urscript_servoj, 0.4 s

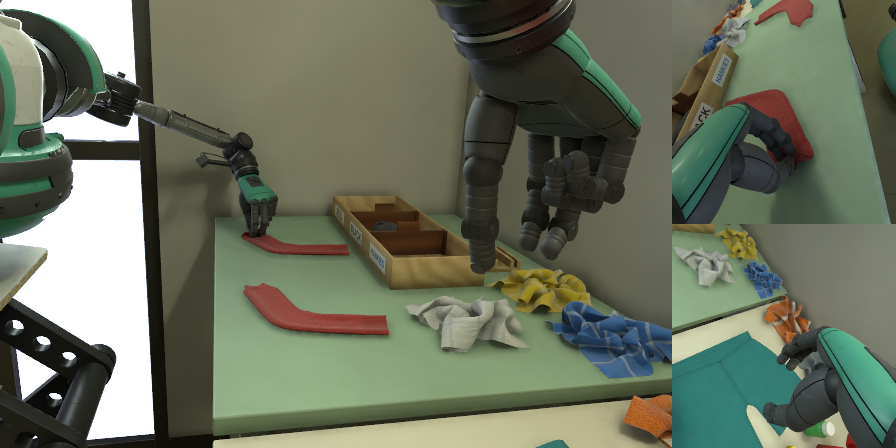R joints -4 103 23 101 112 -61 -12, 503 -380 278, -1 1 -100, 89 45 0, 49, tips 15 15 125, 23 79 126, 6 79 126, -10 40 66, -22 39 59. L joints 58 82 -72 57 140 -76 -108, 400 563 14, 3 -6 -100, -40 91 -6, 0, tips 16 -42 122, 23 -55 124, 6 -55 123, -10 -42 56, -22 -41 51. Torso joints 220. Base. Camera 312 -685 377, 22 94 -26, 98 -21 4
servoj([-0.0655, 1.8019, 0.3963, 1.7626, 1.9613, -1.0616, -0.2105]) # right
rq_move(124) # right
set_thumb([0.015, 0.015, 0.125]) # right
set_index([0.023, 0.079, 0.126]) # right
set_middle([0.006, 0.079, 0.126]) # right
set_ring([-0.010, 0.040, 0.066]) # right
set_little([-0.022, 0.039, 0.059]) # right
servoj([1.0050, 1.4354, -1.2519, 0.9922, 2.4491, -1.3323, -1.8773]) # left
rq_move(255) # left
set_thumb([0.016, -0.042, 0.122]) # left
set_index([0.023, -0.055, 0.124]) # left
set_middle([0.006, -0.055, 0.123]) # left
set_ring([-0.010, -0.042, 0.056]) # left
set_little([-0.022, -0.041, 0.051]) # left
set_torso([0.220])
set_base([0.000, 0.000, 0.0000])

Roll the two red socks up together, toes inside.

servoj([-0.0678, 1.8051, 0.3973, 1.7617, 1.9634, -1.0599, -0.2104]) # right
set_middle([0.006, 0.079, 0.125]) # right
set_little([-0.021, 0.038, 0.059]) # right
servoj([1.0025, 1.4340, -1.2522, 1.0042, 2.4478, -1.3207, -1.8714]) # left
set_thumb([0.018, -0.057, 0.116]) # left
set_index([0.022, -0.048, 0.122]) # left
set_middle([0.005, -0.048, 0.121]) # left
set_ring([-0.010, -0.043, 0.055]) # left
set_little([-0.022, -0.042, 0.051]) # left
